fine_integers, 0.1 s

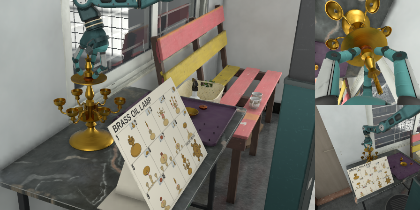R 551 270 270, 28 0 -96, 96 0 28, 38, tips 0 -27 153, 23 13 153, -23 14 152. Base. Camera -355 1245 718, 49 -77 -40, -84 -55 3
55145,27019,26994,20689,20751,2906,3753,0,-2715,15259,2336,1349,15265,-2344,1353,15199,0,0,0

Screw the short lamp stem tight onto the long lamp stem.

55135,27006,27031,14904,25810,3598,3748,0,-2642,15195,2297,1369,15221,-2275,1319,15200,-8,0,-4
